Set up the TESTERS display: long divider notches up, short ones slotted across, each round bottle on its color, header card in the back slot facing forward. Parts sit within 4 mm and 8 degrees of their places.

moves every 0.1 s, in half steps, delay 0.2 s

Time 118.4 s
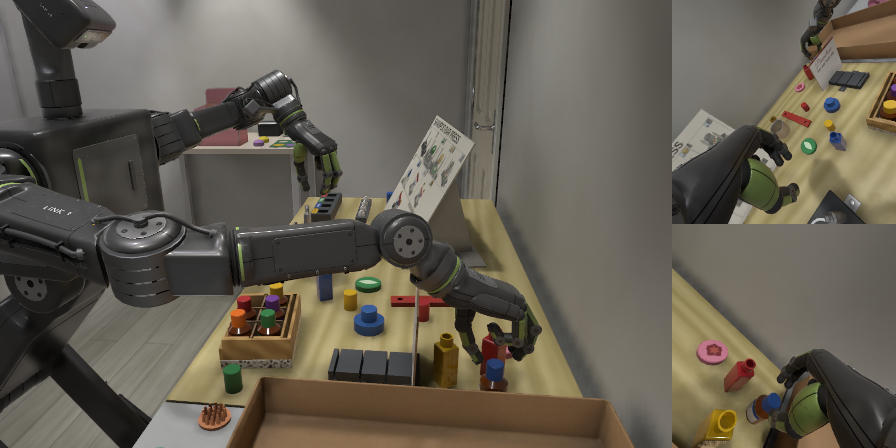C520 R553607400517599499599483503036t515521624i523572625m507572626r490540566l479539560e446562384 L489578512500600500413500550031t515477625i524430626m506430625r490459566l479461560e439546593

hold
R496504499
R496512497
R497518495
R498520498t500501500m500499500
R498518500t500506499i500498500m499497499r500500499l500500499
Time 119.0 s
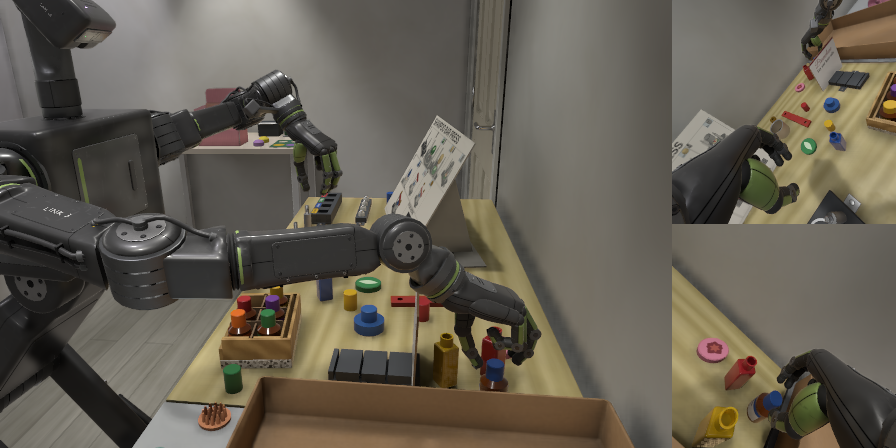C520 R553609399517599499599483503036t515521624i523572625m507572626r490540566l479539560e446563384 L489578512500600500413500550031t515477625i524430626m506430625r490459566l479461560e439546593

R498516500t500503500i500497500r499500500l501500500
Rt500505499i500498500m500497499
Rt500499500i500501500m500501500
Rt500504500i500498500m500498500r500500499l500500499
R496498497t500502500i500496500m500496500r501500500l499500500
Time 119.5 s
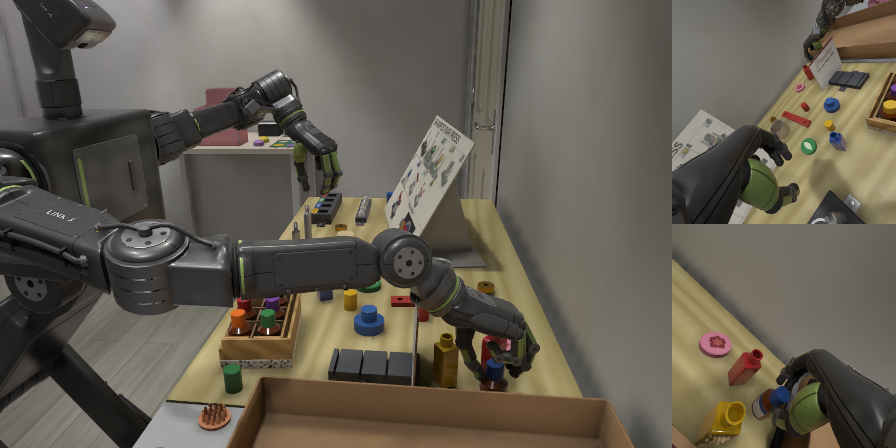C520 R553614399517599499599483503029t515525624i523570625m506569625r490540566l479539560e446565385 L489578512500600500413500550031t515477625i524430626m506430625r490459566l479461560e439546593

Rt500503500l500499500
R496498499t500503500i500496500m500496500l500500501
Ri500496500m500496500l501500500
Rt500503500i500496500
Rt500498500i500501500m500496500
Rt499500500i500499500m500501500
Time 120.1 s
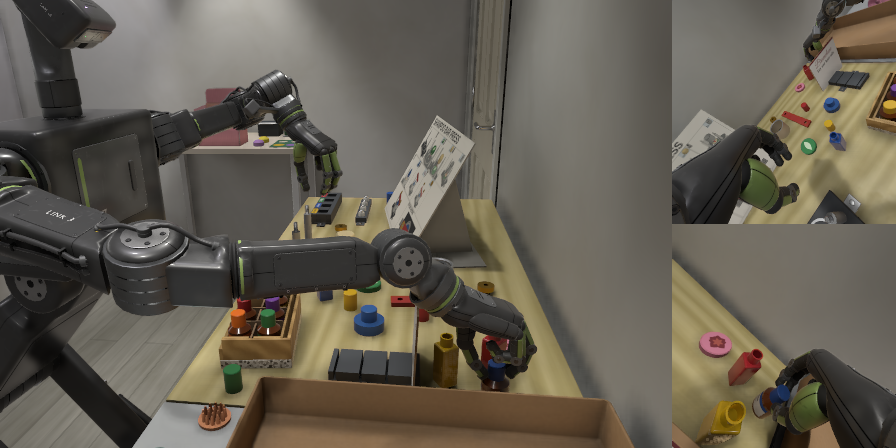C520 R553614399517599499599483503020t515529624i524565625m506564625r491540566l479539560e446565385 L489578512500600500413500550031t515477625i524430626m506430625r490459566l479461560e439546593

Rt500506498i500497499m500499499r499500499l500500499
Rt501511498i499495499m500498499r500500497l500500497
Rt501505499i500497499m500498499r500500497
Rt501505499i499496499m500497499r500500497l501500497
Rt501506499i499495499r500500497l501501497
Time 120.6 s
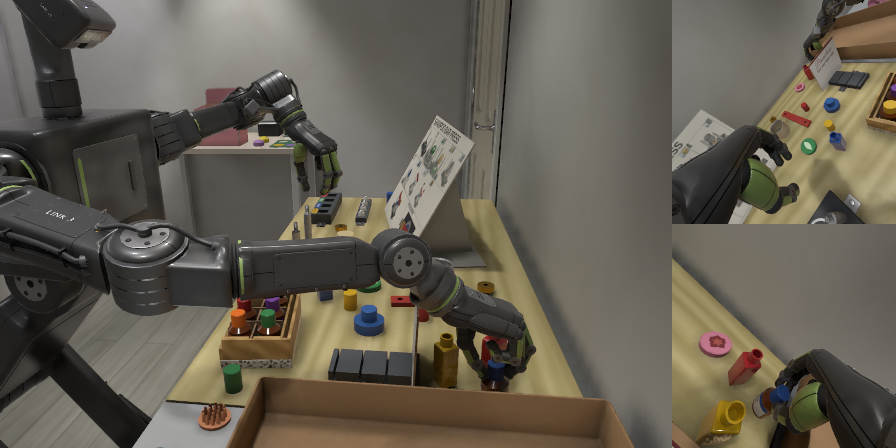C520 R553614399517599499599483503018t515531624i524564625m506563625r490540565l479539558e446565385 L489578512500600500413500550031t515477625i524430626m506430625r490459566l479461560e439546593

Rt501507498r500500497
Rt501508498i500495499m500496499r500500497l500500498
Rt501509498r500500497l500500498
R496488499i499494498l500500498
R496468499r500501498l500501498
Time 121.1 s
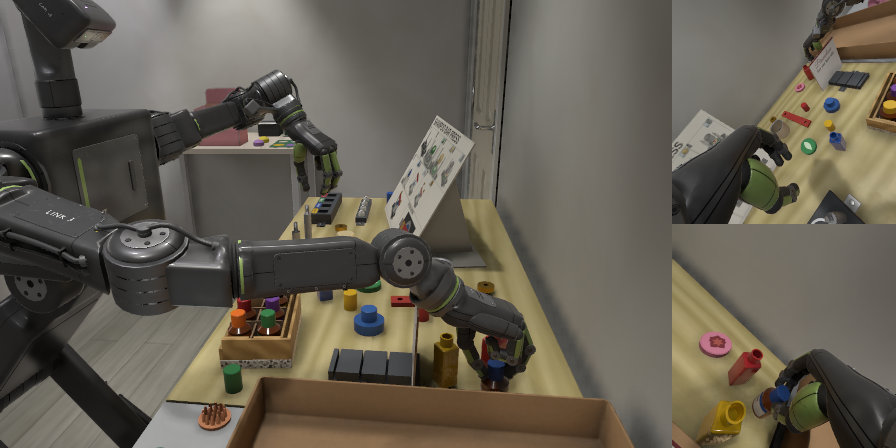C520 R553614399517599499599483503017t515531624i524564626m506562625r490540559l479540554e446565385 L489578512500600500413500550031t515477625i524430626m506430625r490459566l479461560e439546593

R498440498
R498412500r499501499l500501499
R493396503
R487390504500498500500t502510497r499501499l500501499
R474396510502494500500
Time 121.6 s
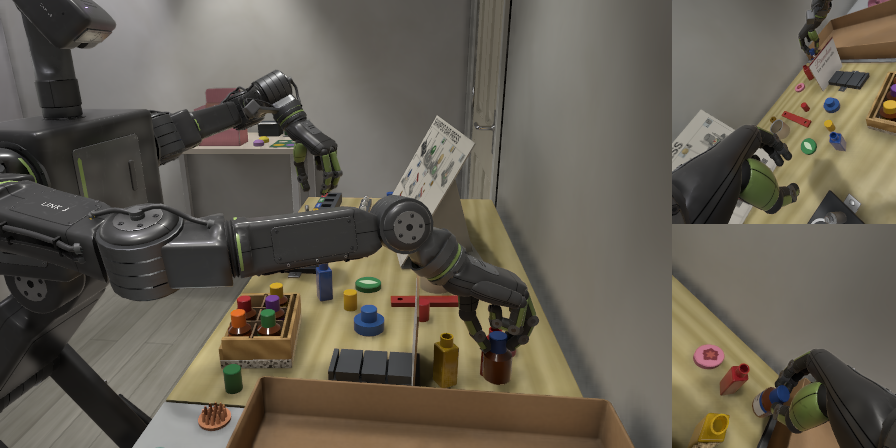C520 R553603399517599499599483503017t515530624i524563625m506562625r490541557l479541551e446560384 L489578512500600500413500550031t515477625i524430626m506430625r490459566l479461560e439546593

R456404521502488500500t502511497m500496499r500502499
R436424534500482500500t501512496i499493498m500495498
R420448546500478500500 L496496497
R408472552500476500500
R404488553500474500500t501512497
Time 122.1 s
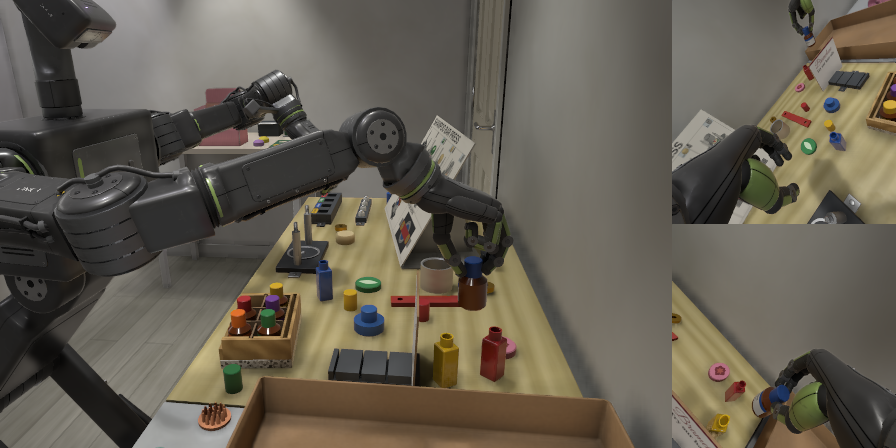C520 R543576406517598501598483513017t516531624i524563625m506561625r490543556l478542551e442549375 L489578512500600500413500550031t515477625i524430626m506430625r490459566l479461560e439546593

R404498555502472502500
R404500555502472502500
R403500557502472502500
R403502557502472502500
R404502555502472500500
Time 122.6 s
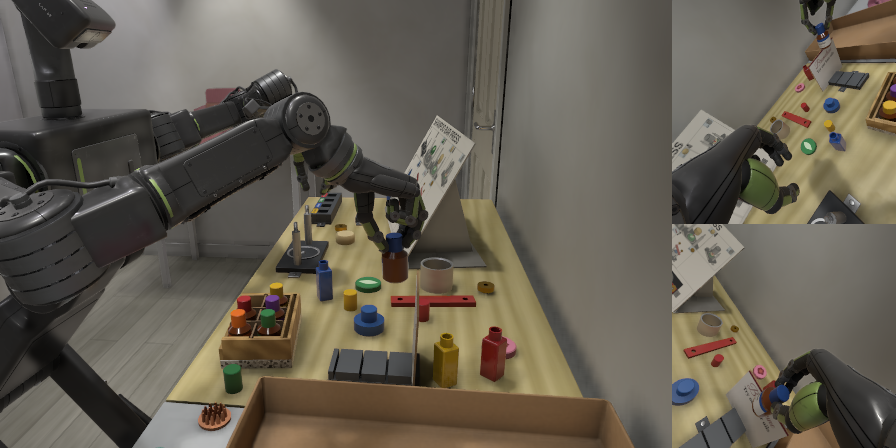C520 R518573420517598505592483536016t515531624i524563625m507561625r490543556l478542551e432550362 L489578512500600500413500550031t515477625i524430626m506430625r490459566l479461560e439546593

R404500555502472500500
R404500555500472502500
R403500557500472502500
R403500557502472500500
R404500555502472502500
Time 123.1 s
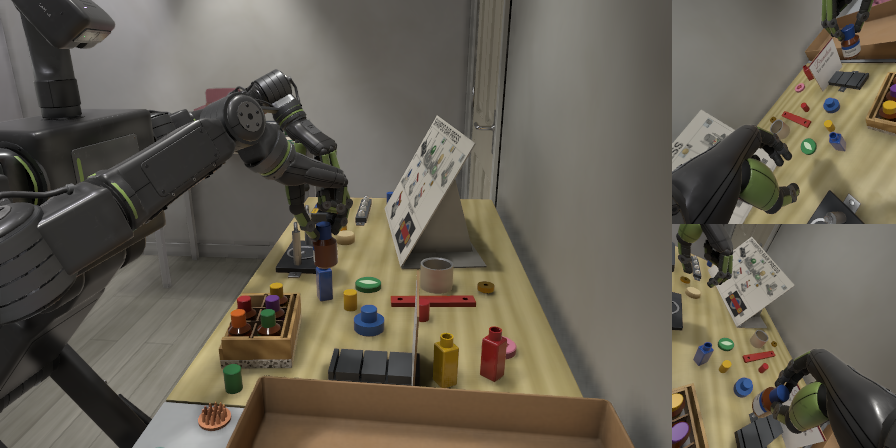C520 R493573436515599509580483558016t515531624i524563625m507561625r490543556l478542551e426551356 L489578512500600500413500550031t515477625i524430626m506430625r490459566l479461560e439546593

R408506552500474502500
R413518551500476500500
R422534546502478500500
R435552538502482502500
R453566527500486502500
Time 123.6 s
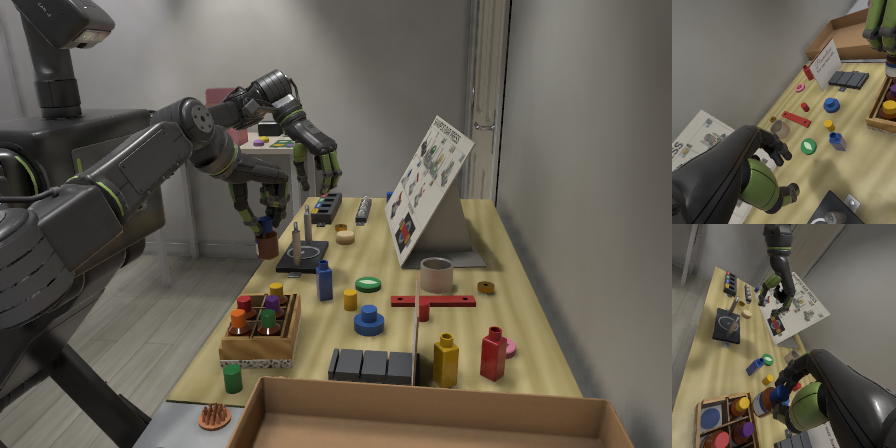C520 R469576451513598512564482575016t515531624i524563625m507561625r490543556l478542551e426552356 L489578512500600500413500550031t515477625i524430626m506430625r490459566l479461560e439546593

R471578516500490500500
R483572507
R492554501
R496530499
R498512498
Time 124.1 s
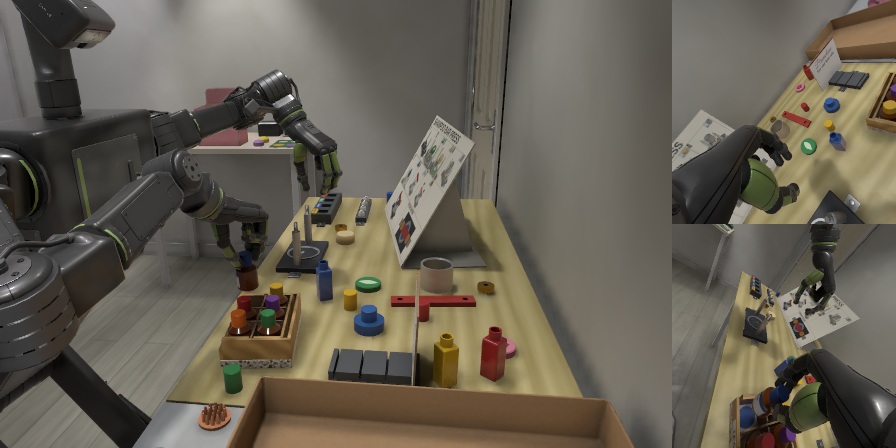C520 R460594456511598514557483581016t515531624i524563625m507561625r490543556l478542551e425563356 L489578512500600500413500550031t515477625i524430626m506430625r490459566l479461560e439546593

hold
hold
R502500498498500502500
R504506499493500503500
R502516498
R498526500
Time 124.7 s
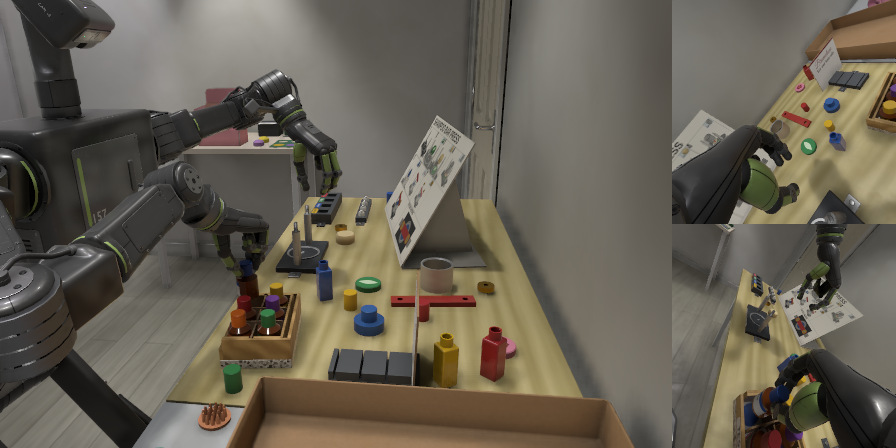C520 R460598456510599513557484581016t515531624i524563625m507561625r490543556l478542551e425566357 L489578512500600500413500550031t515477625i524430626m506430625r490459566l479461560e439546593

R498536498
R498540498
R498532498
R496520499t500509498i499495499m500497499
R496510499t500503500i500498500m500499500
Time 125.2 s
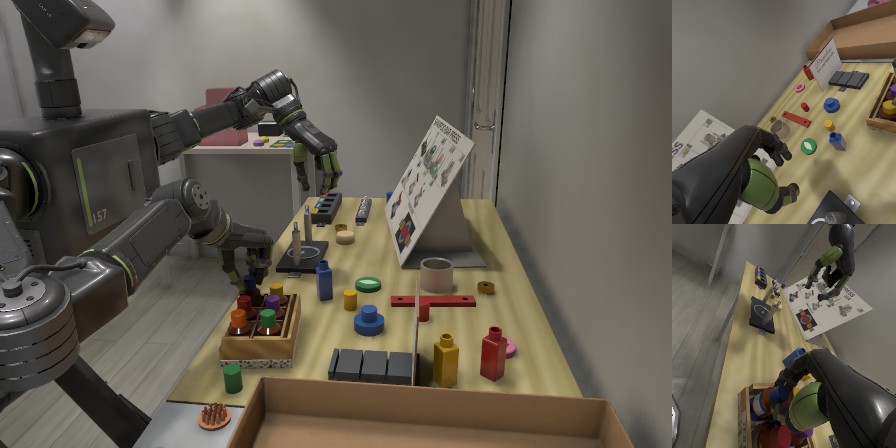C520 R461606456509599511557486581016t515531624i524563625m507561625r490543556l478542551e424570357 L489578512500600500413500550031t515477625i524430626m506430625r490459566l479461560e439546593

Rt500499500i500501500m500501500
R498498498t500497500i500503500m500503500
Rt500495500i500505500m500505500
Rt500494500i500506500m500507500r500498504l500499504
Rt500497500i500503500r500499504l500499503
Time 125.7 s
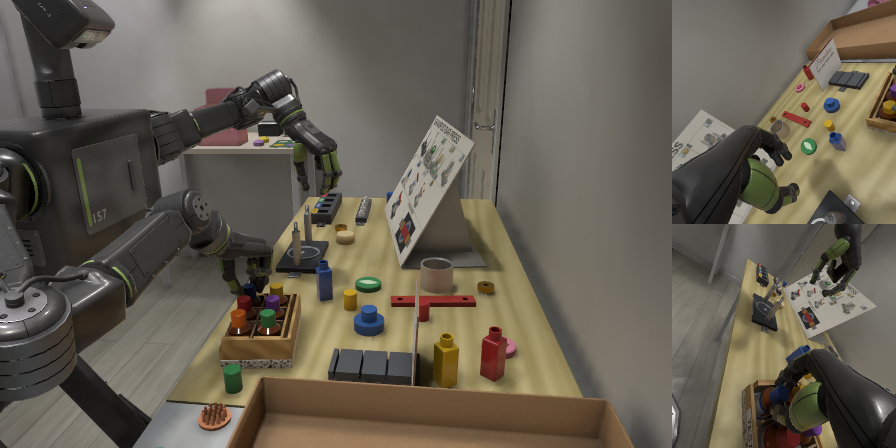C520 R461609456509599511557486581019t515529625i524564626m507562625r490543556l478542551e424572357 L489578512500600500413500550031t515477625i524430626m506430625r490459566l479461560e439546593

Rr500498507l501498505
Rr500500504l500500503
Rr500500503l500500503
Rr500500502l500500502
Rr500500502
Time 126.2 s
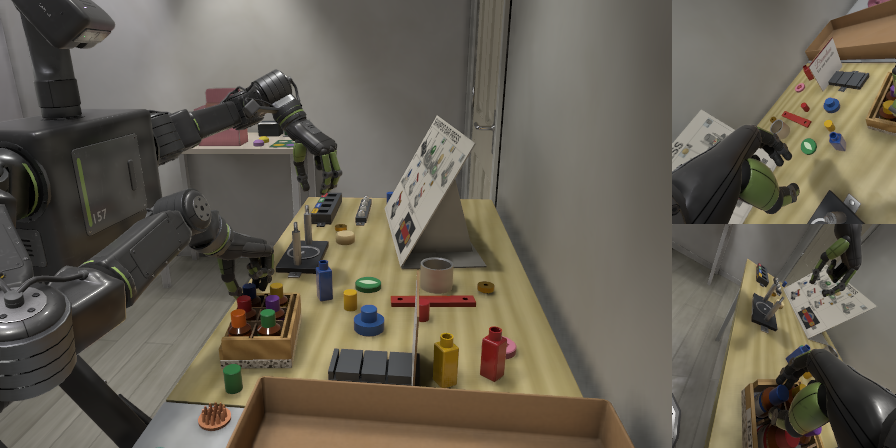C520 R461609456509599511557486581031t515524625i524569626m507570625r490541562l478540556e424572357 L489578512500600500413500550031t515477625i524430626m506430625r490459566l479461560e439546593

Rl501500501
R498496500r500499501l501500501
R498480500r500499501
R503462496500502500500t500505500i500495500m500496500l500499501
R527456482500514500500r500500501l500499501
R554460466500526502500m500496501
R570466457500534502500t500504499i500498499m500499500
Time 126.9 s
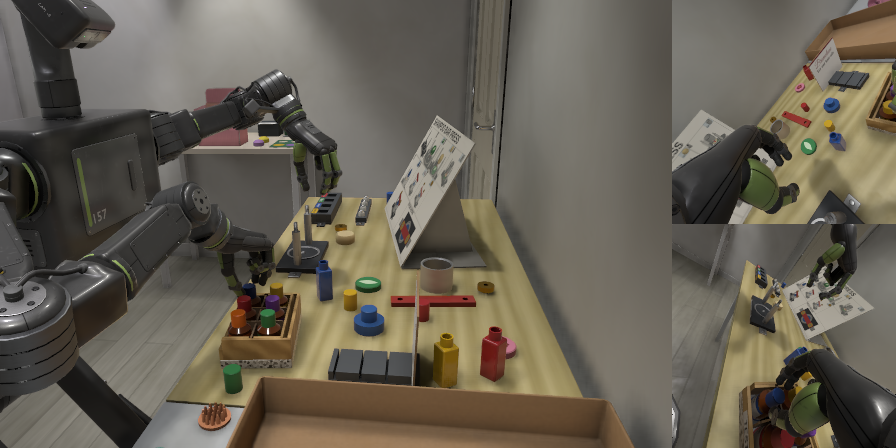C520 R461605456509599511557486581029t515525625i524568626m507569625r490540566l479539559e425570357 L489578512500600500413500550031t515477625i524430626m506430625r490459566l479461560e439546593

R574470455500536500500t500508498i499496499m500497499r500500498l500501498
R576472456500536500500t499500500i499500500m500499500r500500499l501500500
R576474456500536500500t500497501i500501501r500500501l500500501
R576476456498536500500t500496501r500500501
R576476456498538500500
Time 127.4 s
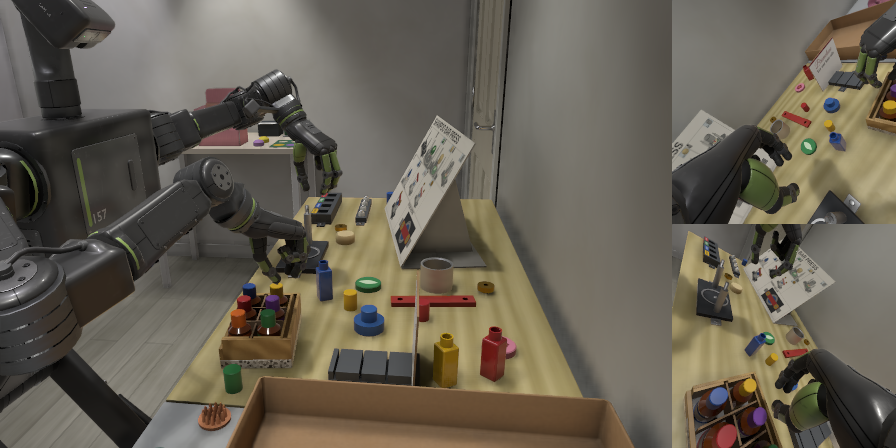C520 R477597447510599508576487563015t515533623i523562625m507564625r490540565l478539558e426564357 L489578512500600500413500550031t515477625i524430626m506430625r490459566l479461560e439546593

R576474456500538500500
R576474456500536500500
R576474456500536500500
R576474456498536500500
R576476456498536500500
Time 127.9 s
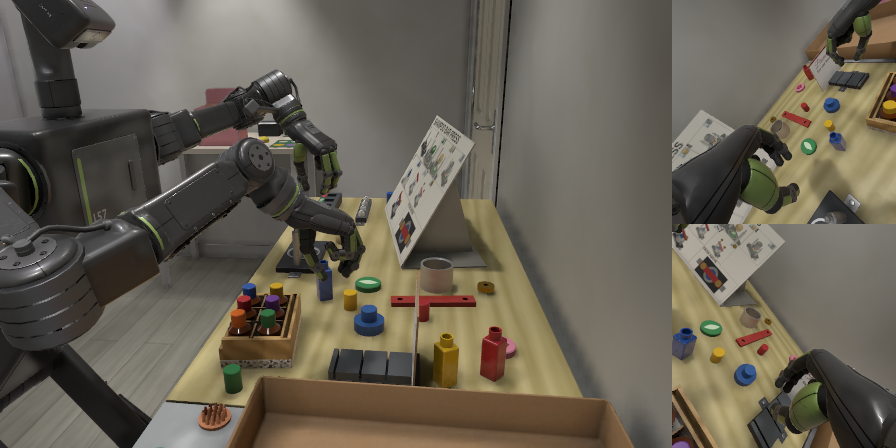C520 R499591435511599504593488534020t515529624i524564626m507565625r490540566l478539560e431560361 L489578512500600500413500550031t515477625i524430626m506430625r490459566l479461560e439546593

R574480455500536500500
R574488457500536500500
R570496459498534500500
R549508472498524500500
R525518484500512498500
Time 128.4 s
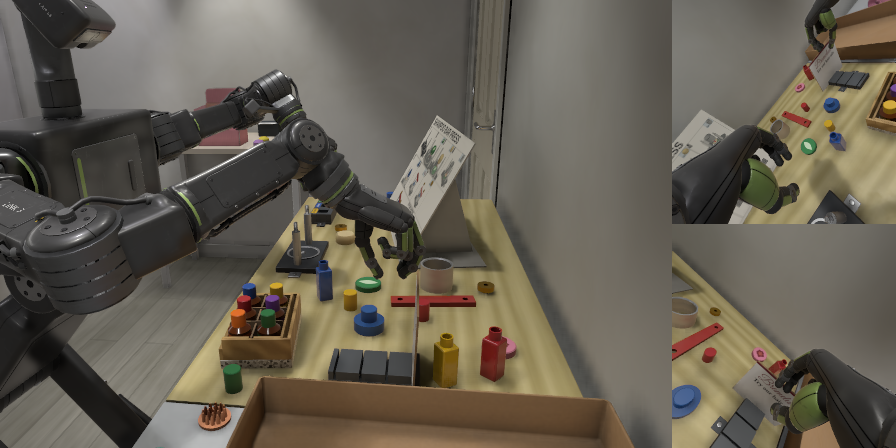C520 R522586422510599499599490498020t515529624i524564626m507565625r490540566l478539560e438555369 L489578512500600500413500550031t515477625i524430626m506430625r490459566l479461560e439546593

R507514493500504498500
hold
hold
hold
R498508500
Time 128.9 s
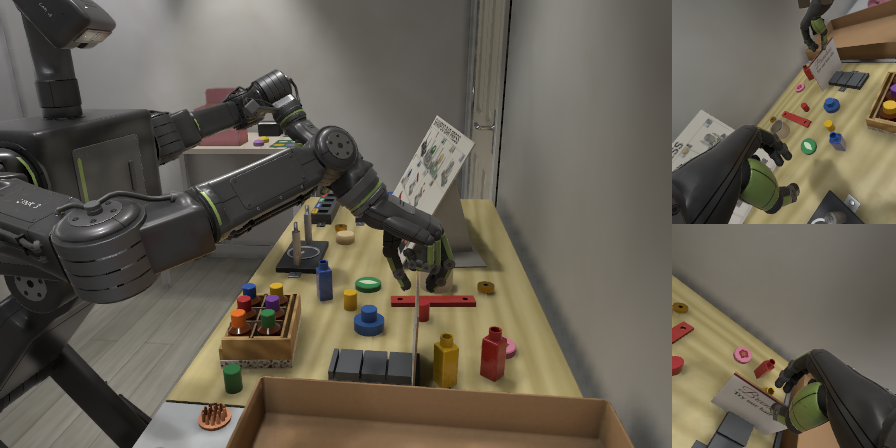C520 R529588417510599498598490486020t515529624i524564626m507565625r490540566l478539560e441555373 L489577512500600500413500550031t515477625i524430626m506430625r490459566l479461560e439546593

R498516498498500500500
R498520498
R498518500t500501500i500498500m500499500
R498520500t501506499i500496499m500497499r500500499l501500499
R498516500t500503500i500498500m500497500r499500500l501500500
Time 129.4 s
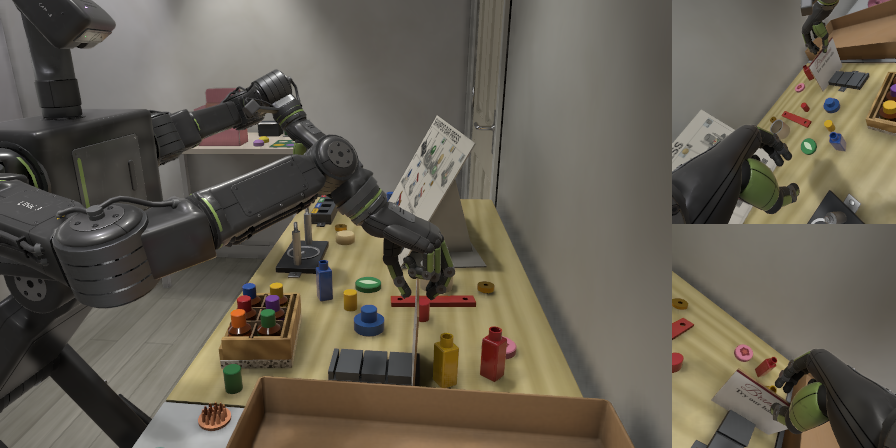C520 R529591417510599497598490486020t515529624i524564626m507565625r490540566l478539560e441557373 L489578512500600500413500550031t515477625i524430626m506430625r490459566l479461560e439546593

R496510497t500506499i500497499m500497499r500500499l500500499
Rt500499500i501500500m499500500r500500501l500500501
Ri500501500m499500500
Rt500502501i500496501m500496501
Ri500496500
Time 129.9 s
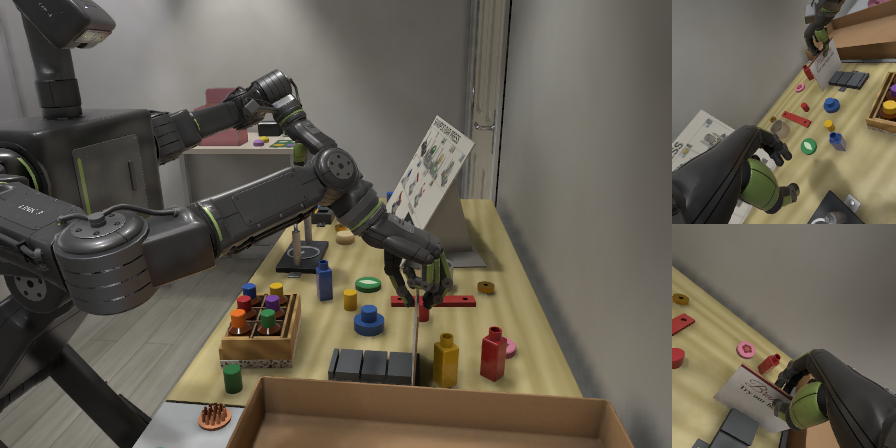C520 R529595417510599497598489486012t515534624i524561625m506562625r490540566l479539560e441559373 L489578512500600500413500550031t515477625i524430626m506430625r490459566l479461560e439546593

Rt500504500i500494500m500495500l500500499
Rt500505500i500493500m500494500
Rt500505500m500494500
Rt500505500i499495499m500495500
Rt500504498i499496498m500498498r500500499
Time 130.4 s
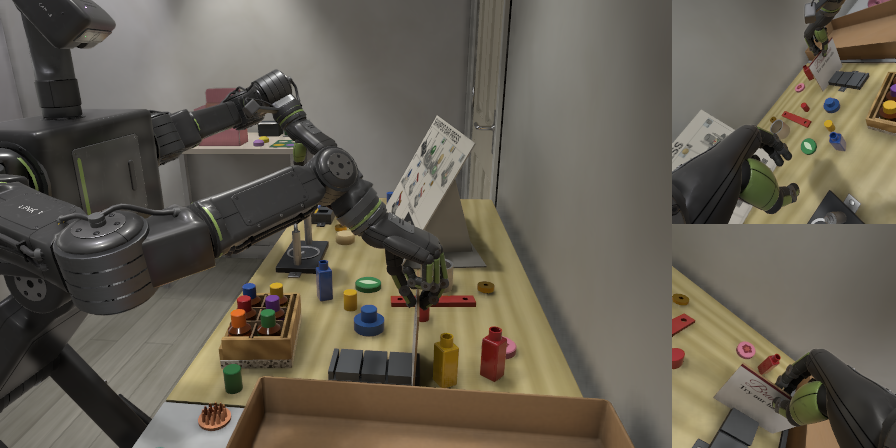C520 R529595417510599497598490486003t515537624i524555626m506556626r490540567l478539560e441559373 L489578512500600500413500550031t515477625i524430626m506430625r490459566l479461560e439546593

Rt501511496i498494498m500496497r500500497l501500498
Rt502517493i498491497m499494496
Rt502518493i497491496m499493496r500500497l501501497
Ri497490496m499492496r500500497
Rr500500497l501500498
Rr500500497l500500498
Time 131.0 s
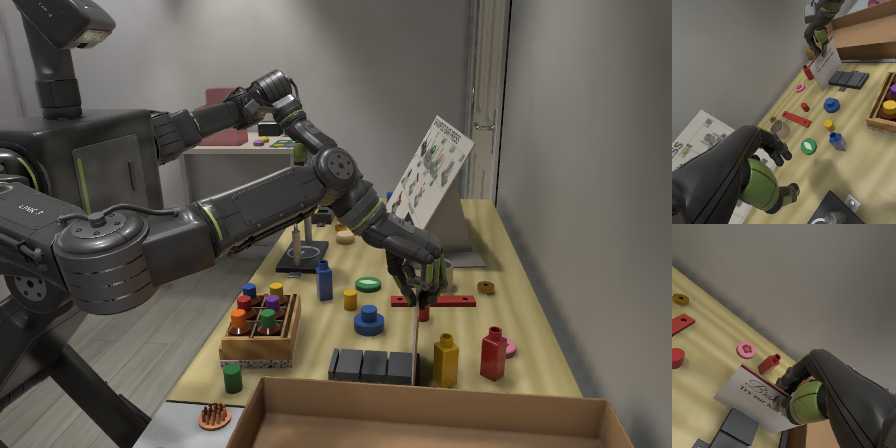C520 R529595418510599497598490486000t515540624i524552626m506553625r490540564l479539557e441559373 L489578512500600500413500550031t515477625i524430626m506430625r490459566l479461560e439546593

Rr500500497l500500498
hold
R498494500r500501497l500501498
R498480500
R496462499
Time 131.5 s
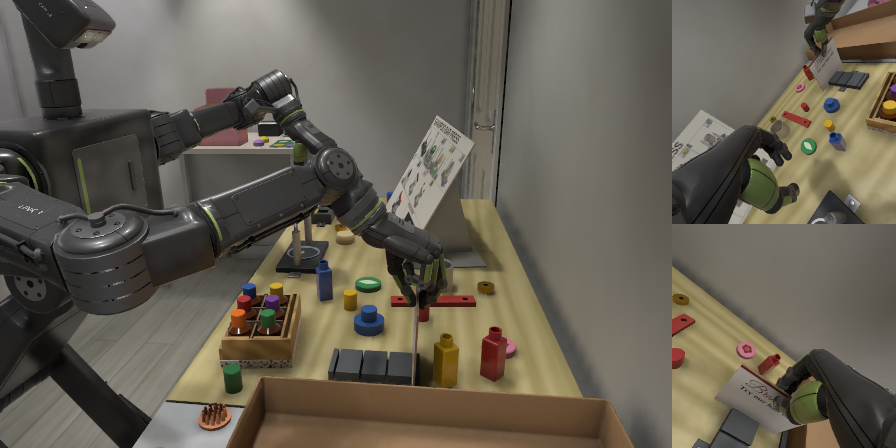C520 R529595418510599497598490486000t515540624i523552626m506553625r490540559l479540554e441559373 L489578512500600500413500550031t515477625i524430626m506430625r490459566l479461560e439546593

R485446504r500501499l500501499
R472436512500498500500
R447442526500496498500
R425454536500496498500r499501499l500500499
R412468542500494500500e489494482
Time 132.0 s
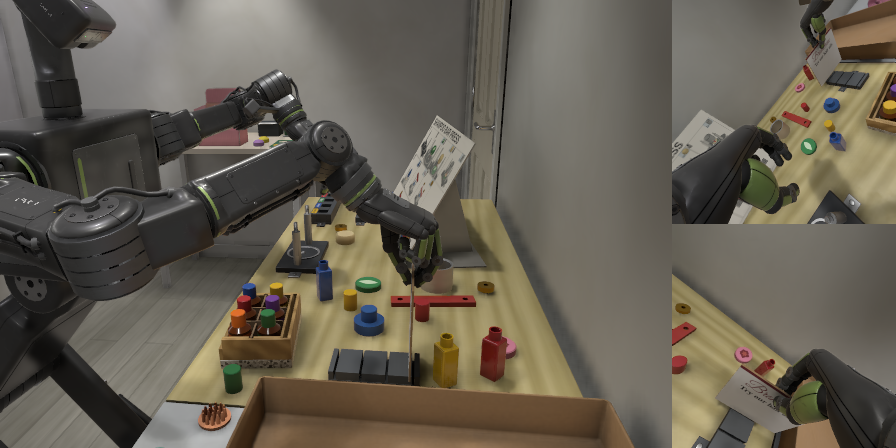C520 R527585419510599497599489487000t515540624i523552626m506553625r490541557l478542552e441553373 L489578512500600500413500550031t515477625i524430626m506430625r490459566l479461560e439546593

R408478544500494500500
R406486543500494500500
R407488546500494500500
R407490546500494500500
R407494546500494500500
